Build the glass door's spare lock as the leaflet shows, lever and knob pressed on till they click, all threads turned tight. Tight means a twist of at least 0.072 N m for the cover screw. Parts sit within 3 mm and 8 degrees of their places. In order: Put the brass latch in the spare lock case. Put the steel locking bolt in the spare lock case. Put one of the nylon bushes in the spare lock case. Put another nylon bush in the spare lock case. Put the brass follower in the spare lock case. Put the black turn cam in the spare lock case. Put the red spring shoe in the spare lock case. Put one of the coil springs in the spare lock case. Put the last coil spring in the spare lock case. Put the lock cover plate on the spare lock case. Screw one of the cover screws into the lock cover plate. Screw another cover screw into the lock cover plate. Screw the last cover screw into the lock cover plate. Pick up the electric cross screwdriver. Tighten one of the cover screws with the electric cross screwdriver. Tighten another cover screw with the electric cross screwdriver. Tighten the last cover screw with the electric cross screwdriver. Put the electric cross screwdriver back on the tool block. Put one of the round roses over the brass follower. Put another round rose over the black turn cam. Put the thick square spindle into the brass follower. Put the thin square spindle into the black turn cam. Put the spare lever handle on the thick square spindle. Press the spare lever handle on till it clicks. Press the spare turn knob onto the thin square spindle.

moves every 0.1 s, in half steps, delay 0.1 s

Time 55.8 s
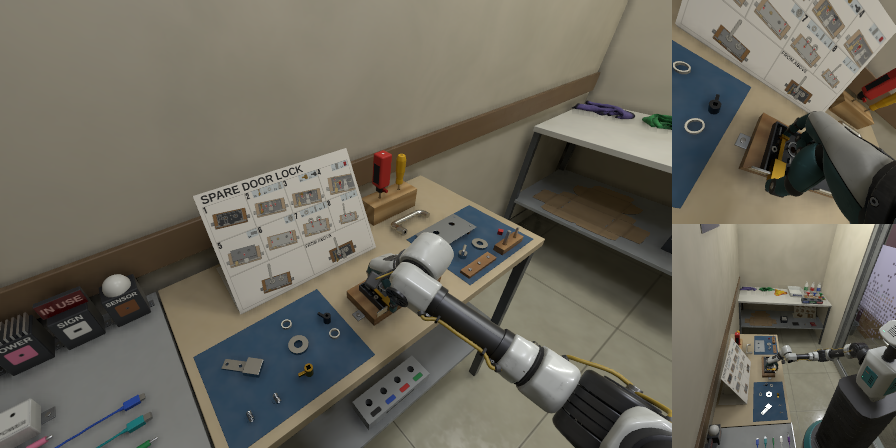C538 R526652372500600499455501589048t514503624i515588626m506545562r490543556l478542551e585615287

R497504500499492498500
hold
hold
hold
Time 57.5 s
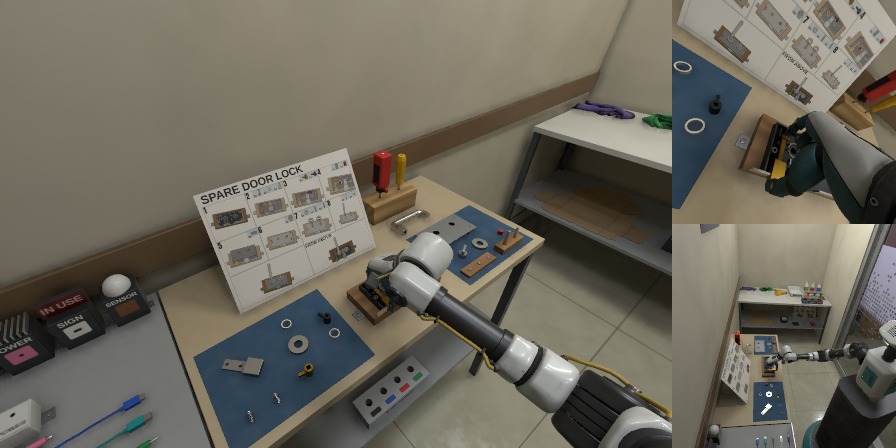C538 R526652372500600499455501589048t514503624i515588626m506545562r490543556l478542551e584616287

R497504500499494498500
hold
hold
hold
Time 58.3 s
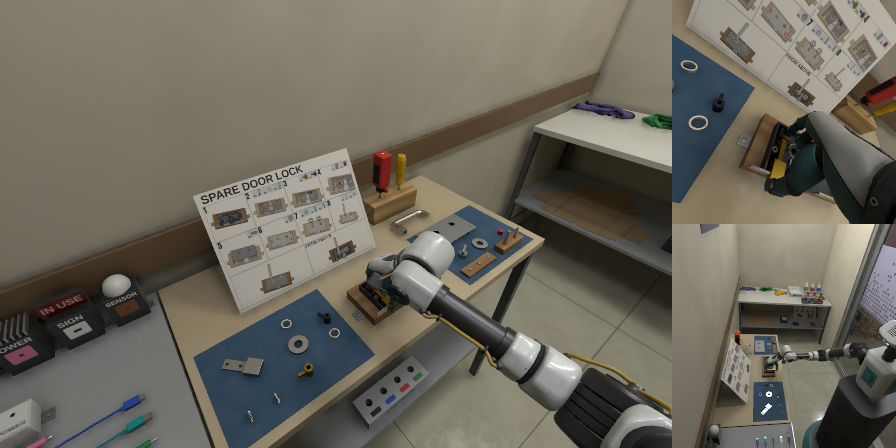C538 R526652372500600499450501587048t515503624i514588625m506545562r490543556l478542551e586615288

hold
R497502500500502500500
R497502500500506500500
R500502500500510500500
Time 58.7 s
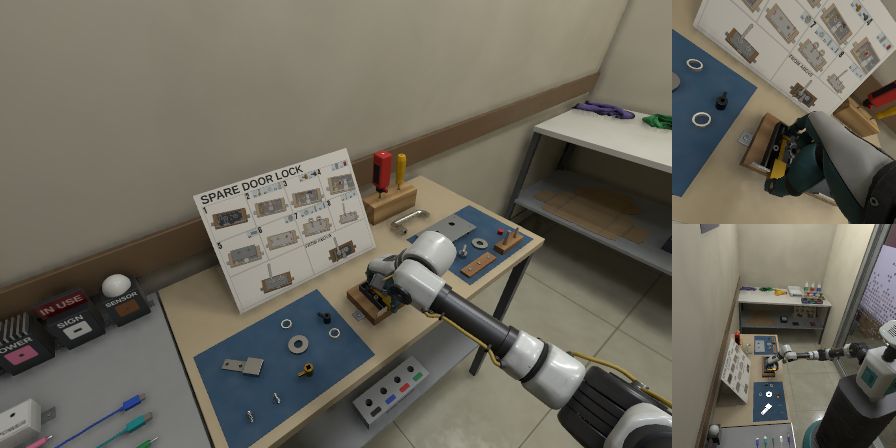C538 R526652372501600499449502586048t515503624i514588625m506545562r490543556l478542551e586615288

R500502500500510500500
R500502500499510498500
hold
R498504501499500498500
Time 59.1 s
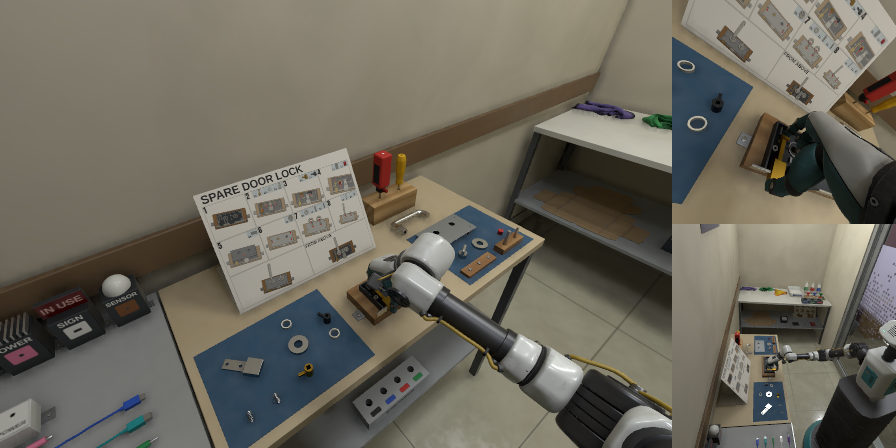C538 R526652372500600499455501589048t514503624i515588626m506545562r490543556l478542551e585615287

R497504500500496500500t504520500
R497504500500494500500
hold
hold
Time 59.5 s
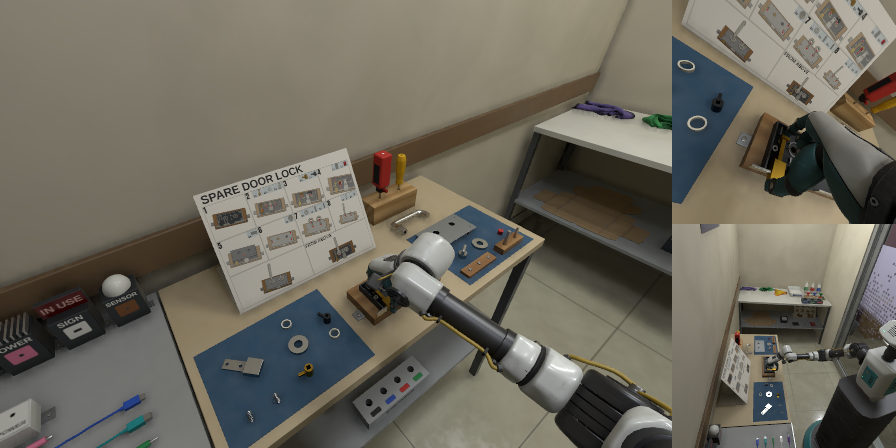C538 R526652372500600499453501588048t515503625i515588625m506545562r490543556l478542551e585615287

hold
R497502500499496498500
R494502499499492498500
R494502499500492500500
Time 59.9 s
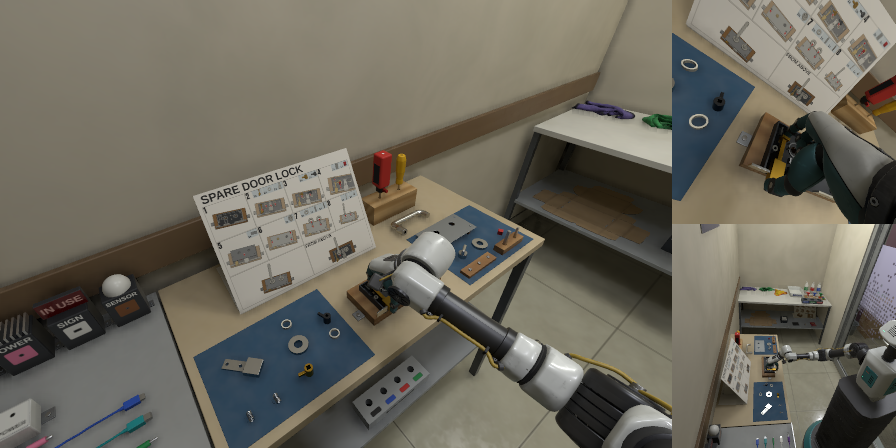C538 R526652372501600499451502587048t516503625i514588625m506545562r490543556l478542551e586615288

R494502499498492501500t500520500
hold
R497502500500502500500
R499500498500510500500
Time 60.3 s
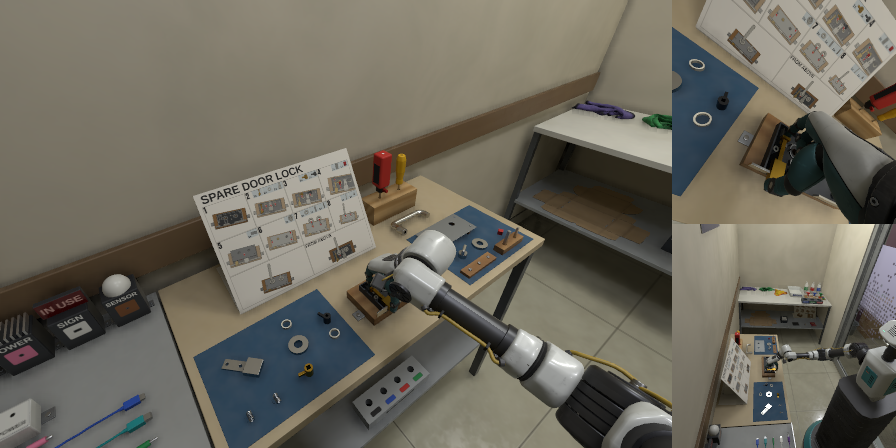C538 R526652372501600498447502585048t516503625i514587625m506545562r490543556l478542551e586614288

R500500500500514500500
R501502502500514500500
R501504502502514499500
hold
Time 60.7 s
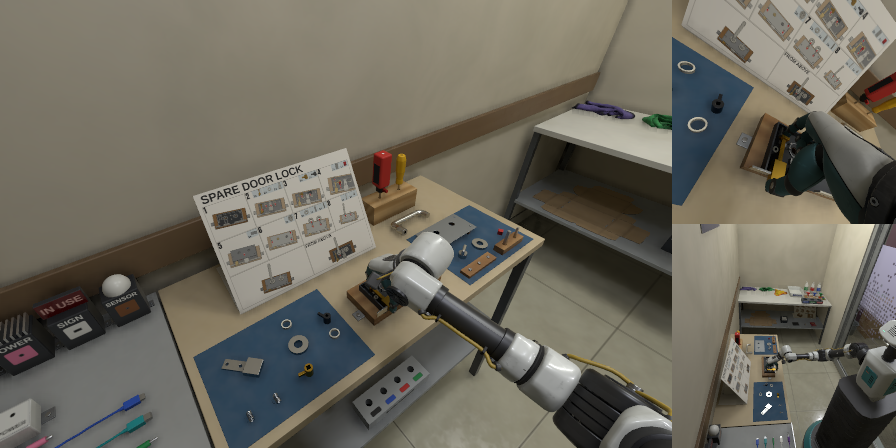C538 R526652372500600499455501589048t513503625i517587626m506545562r490543556l478542551e584616287

R501504502499502498500t505521500
R501504502499496498500
R500504500499492498500
R499504498500494500500
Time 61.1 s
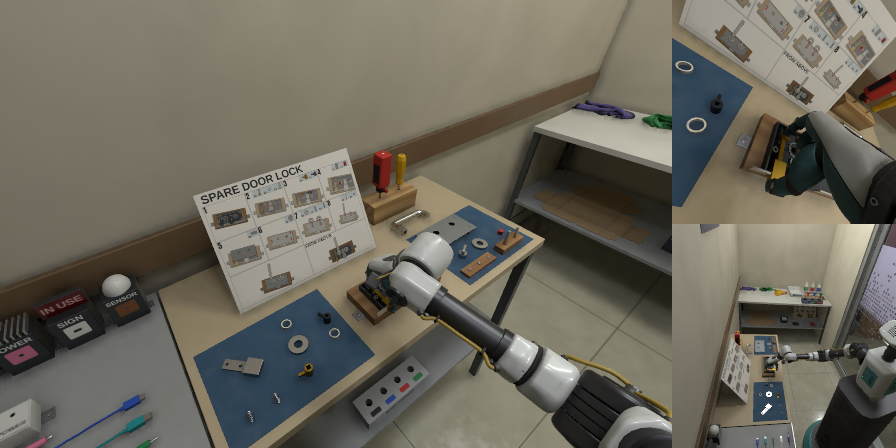C538 R526652372500600498454502589048t514503625i517587626m506545562r490543556l478542551e584616287

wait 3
Rt504521499
R500500500
R500502500
R502504499500500497500
hold
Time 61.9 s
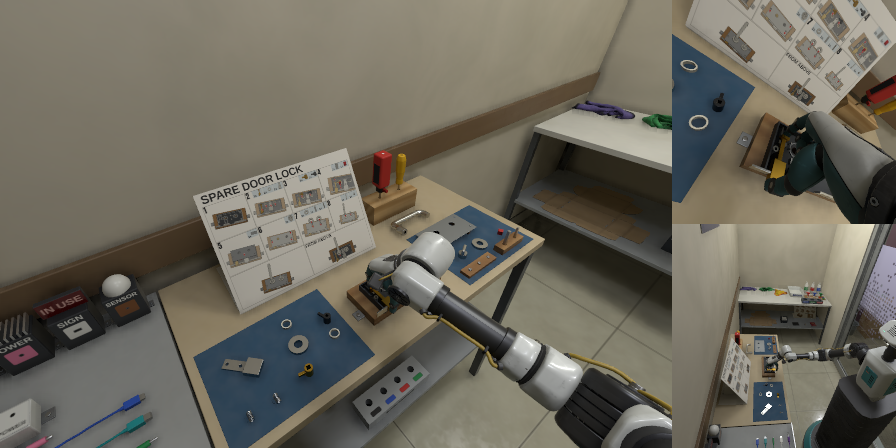C538 R526652372500600498452502588048t515503625i516588626m506545562r490543556l478542551e585615288

R497500500500500500500
R497500500
R497500500500502500500
hold
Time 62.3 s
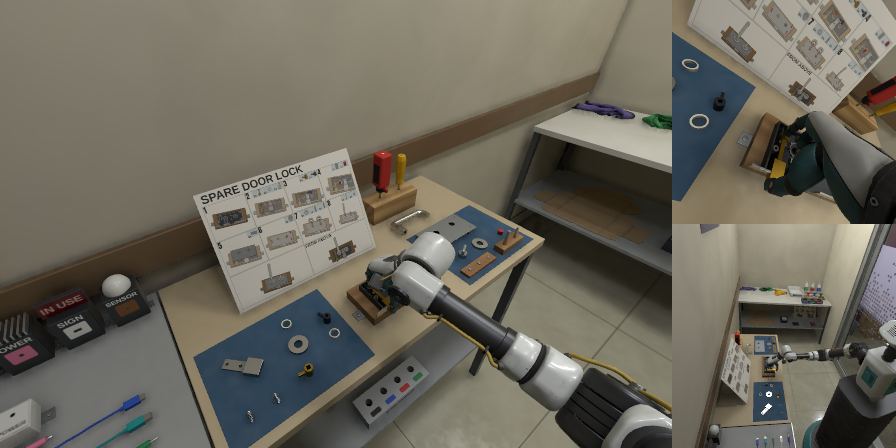C538 R526652372500600498451502587048t516503625i516588626m506545562r490543556l478542551e586615288

hold
hold
R500500497
R502500496t503515500i499485499
Rt501505500i500495500
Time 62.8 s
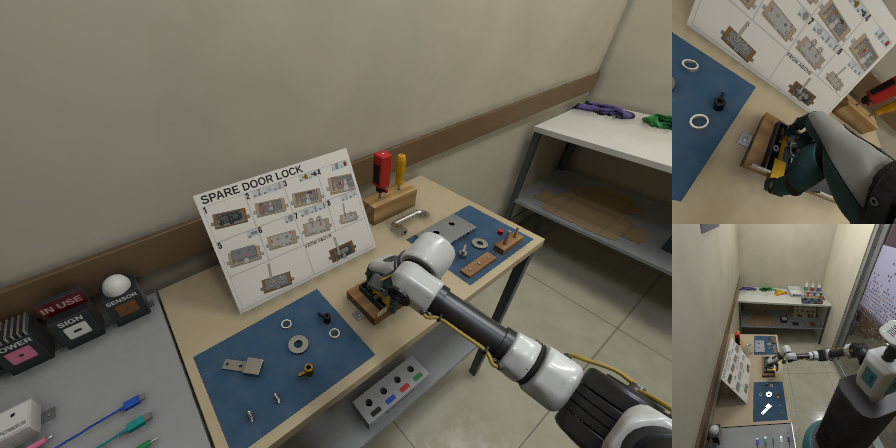C538 R526652372500600498451502587048t516503625i516588626m506545562r490543556l478542551e586615288

Rt500498500i500501500
Rt500496500i500502500
Rt500495500i500504500
Rt500497500
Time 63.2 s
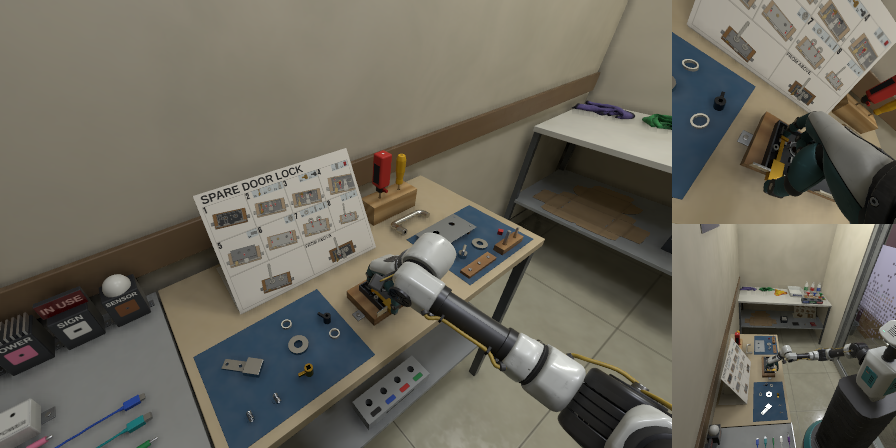C538 R526652371500600498451502587052t516500624i516590626m506545562r490543556l478542551e586615287

Rt500499500
Rt500501500i499503500
hold
R497496500
R498488501i498502500
R498480501
R497474500m500499505r500498504l500498503
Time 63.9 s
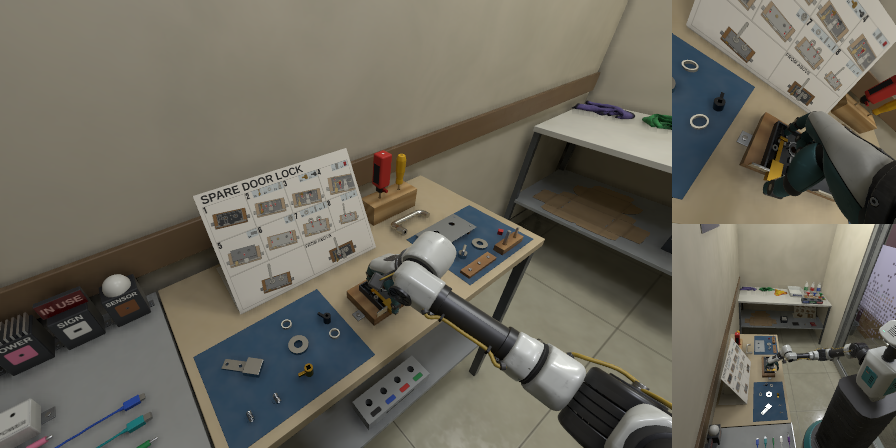C538 R526651372500600498452502588056t516499624i516594626m506545562r490543556l478542551e586614288

R496462498m500499506r500499504l500499503
R497452500m500501507r500498507l501498506
R497456500t499499500m500500506r500500504l501499503
R499472498m500500505r500500504
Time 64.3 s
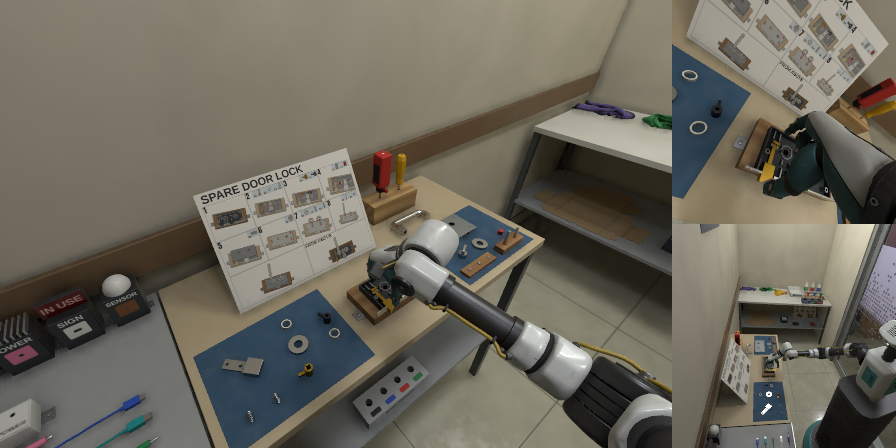C538 R526643372500600499452501588056t516499624i515595626m506544568r490541560l478540554e588611290

R499488498m500499504r500500502l500500502
Rr500500502
R497500500
Rr500499501l500500502
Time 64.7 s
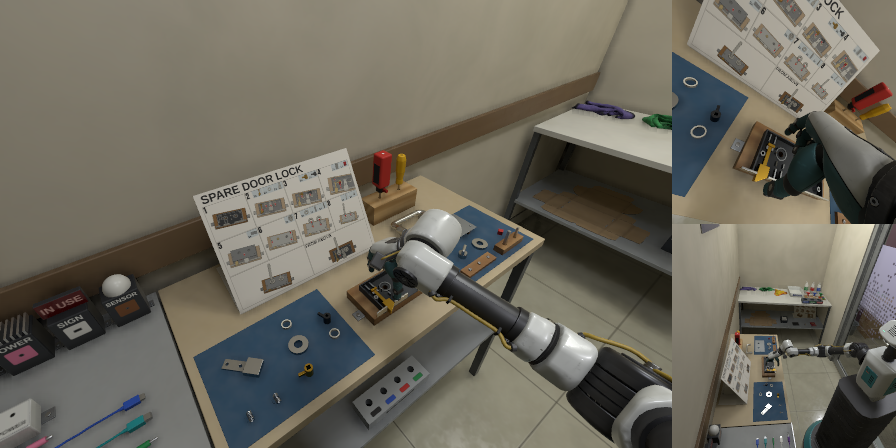C538 R526639372500600498452502588056t515498624i515595626m506544574r490541565l478540558e589609292

Rr500499501
hold
Rr500500501
Rl501499500
hold
R478504491500506500500t500512500i500490500
R444510474500514500500
R415514458500522500500t500511500i500491499
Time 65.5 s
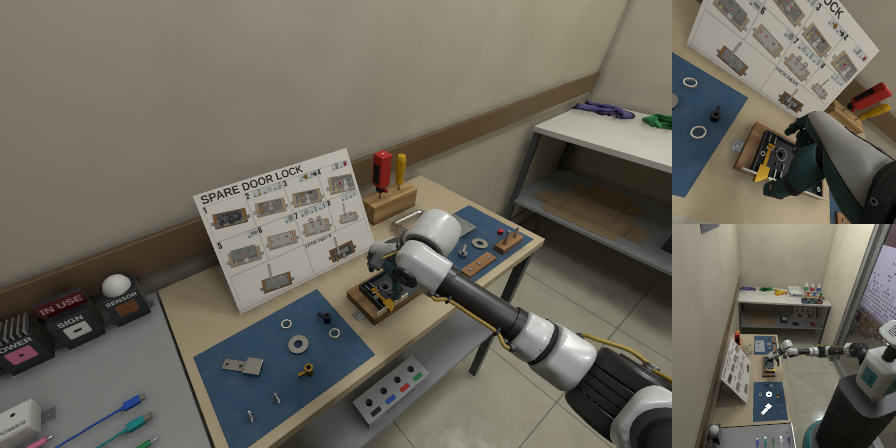C538 R525639371500600498453502588053t515500625i515593626m506544574r490540566l479539559e588610291

R404516454502524499500t500510500i500492500
R404516454502524499500t500499500i500499500
R404516454502524499500t500505500i500495500m500500499r500500499
R405516455500526497500t500502500i500495500m500500501r500499500
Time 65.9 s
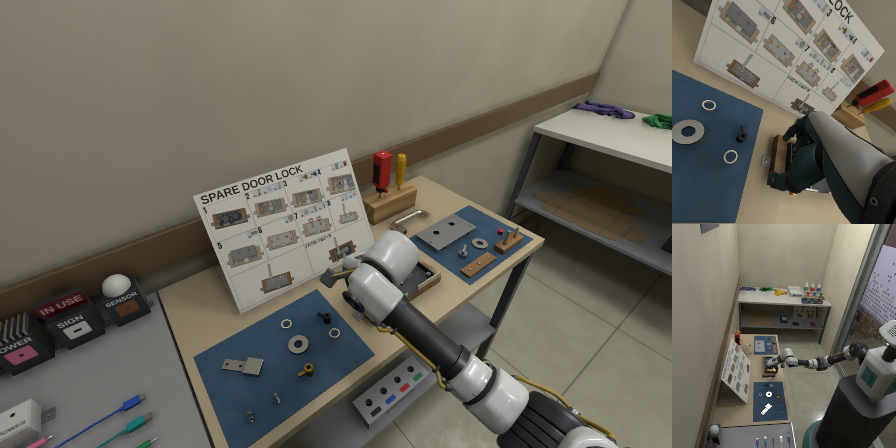C538 R508642362500600499467501595035t515513625i515582626m506544574r490540566l479539559e563624282

R404516454500526497500i500496500r500499500
R407516454500524500500t500503500i500497500m500500501r500500501
R408516456500524500500t501507499i501492499m500500499r500501499
R407516454502524499500t500502500i500499500m500500499r500501500
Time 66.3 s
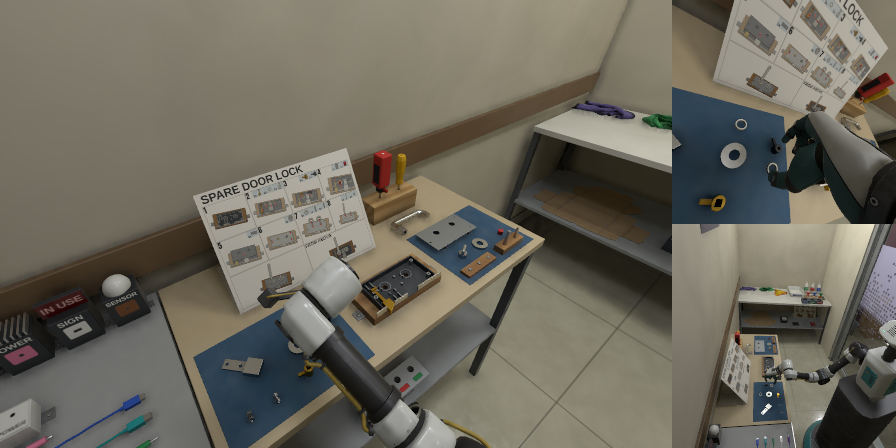C538 R489645353500600499485501599030t515515625i515578626m506543575r490540566l479539559e538628271

R407516454502524499500
R407516454502524499500t500498500m500500501
R405516455502524499500
R416514460501522502500
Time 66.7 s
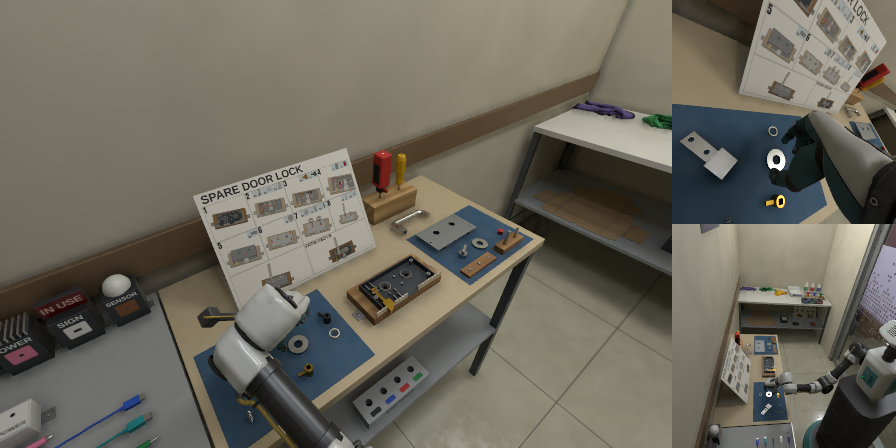C538 R468648342501600499504501600027t515517624i515576626m506543574r490540566l479539559e516622259

R435512468501518502500
R455510479500512500500
R468508484500508500500
R480504490
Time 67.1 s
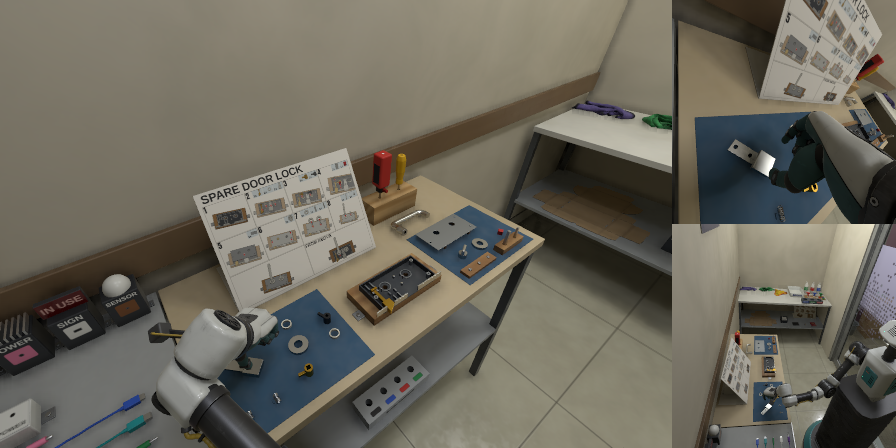C538 R456650336500600500515500599028t515517624i515577626m506543575r490540566l479539559e509617257

R491502494500502500500
hold
hold
hold
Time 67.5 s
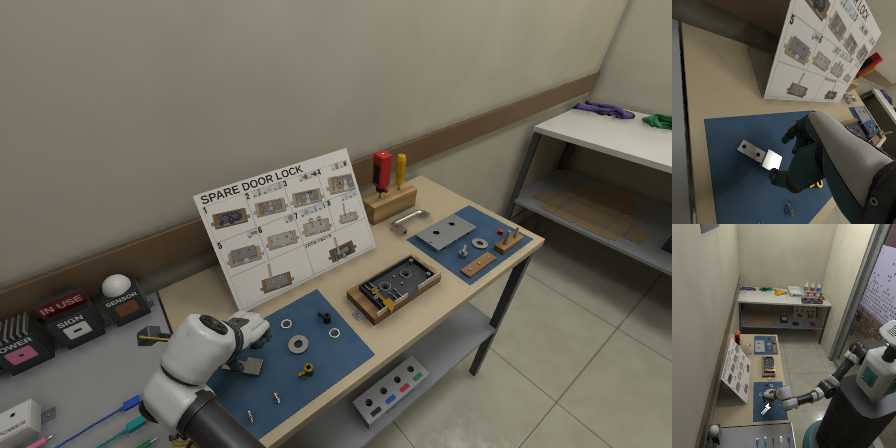C538 R454650335500600500517500599028t515517624i515577626m506543575r490540566l479539559e507616256

hold
R499514498
R497526500500498500500
R496534498
R496530498501498502500
R499526498
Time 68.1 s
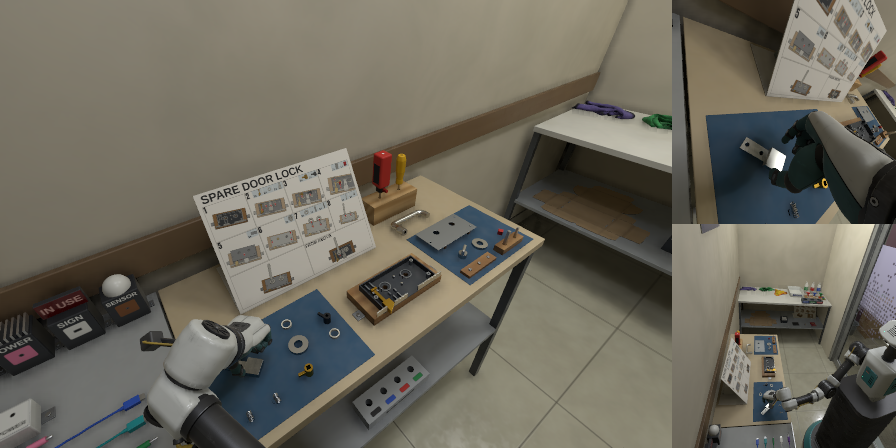C538 R454655335500600500516500599028t515517624i515577626m506543575r490540566l479539559e508617256

R499522498
R499520498
R499518498
R500514500
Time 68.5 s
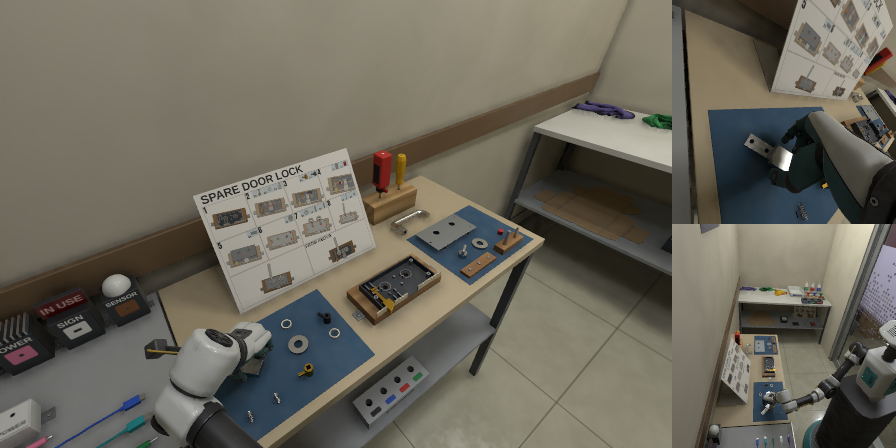C538 R454658335500600500516500599028t515517624i515577626m506543575r490540566l479539559e509617256

R500510500
R497508500
R497508500
hold
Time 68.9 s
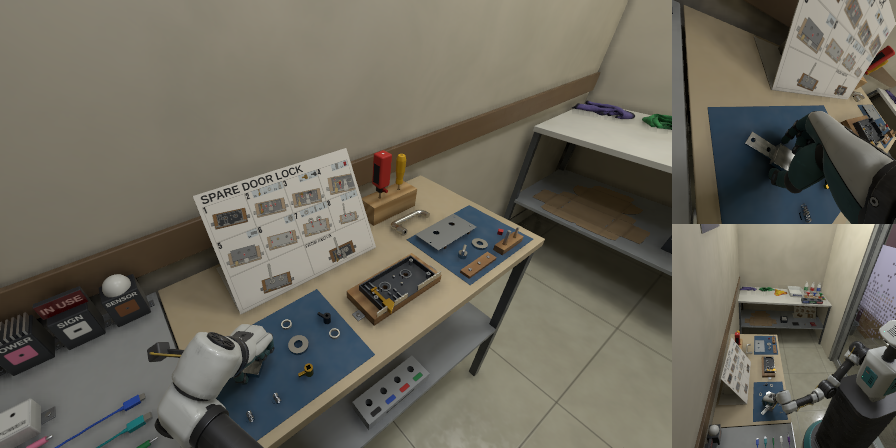C538 R454660335500600500516500599028t515517624i515576626m506543575r490540566l479539559e509618256

R499508498
hold
R498508497499498498500
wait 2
Rt500505500i500494500
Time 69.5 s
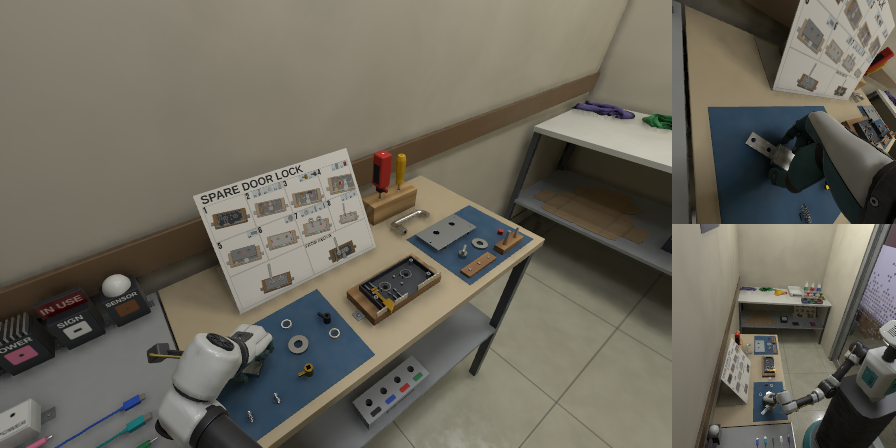C538 R454660335500600501515499599027t515517624i515576626m506543575r490540566l479539559e509618256

R499506498
Rt500505500
R498506497t500504500i501493499
Rt500499500i501493499
Ri500494500
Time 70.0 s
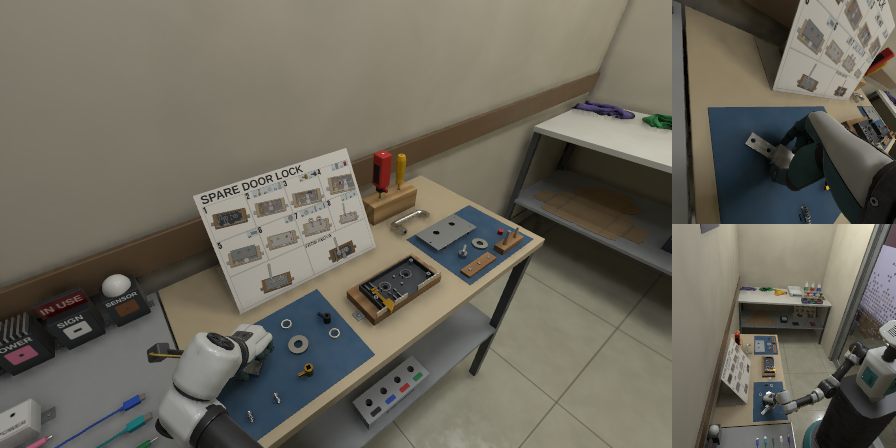C538 R454660335500600501515499599022t515521624i515573626m506543575r490540566l479539559e509618256

R499504498i500499500
Rt500507499i500494499m500500499r500500499
Rt501516497i502487496m500500497r500500497l500500498
Rt501521495i502482494l501500497
Rm500500497r500500497
